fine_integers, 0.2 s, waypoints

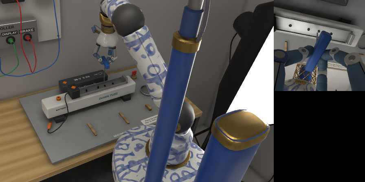R 536 15 1063, 0 -1 -100, -26 -97 1, 9, tips 0 -18 145, 6 8 142, -3 8 141. Base. Camera -475 548 1797, 65 -46 -61, -50 -86 11
53616,1526,106333,31024,-4055,85,870,0,-1833,14476,613,761,14236,-310,840,14117,0,0,0

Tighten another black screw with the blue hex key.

53861,1757,106543,31125,3278,135,3604,0,1814,11880,-2563,-1485,10546,2618,-1507,10671,-12,15,0
